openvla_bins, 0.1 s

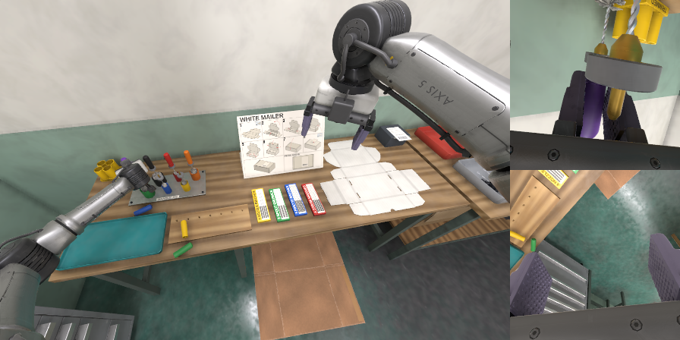R 161 -78 393, 0 65 76, 91 32 -27, 94. L -530 -10 786, -62 -19 76, -72 53 -45, 20. Camera 741, 0 -65 -76

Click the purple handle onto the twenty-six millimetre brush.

128 128 128 128 128 128 255 129 130 129 127 129 127 28
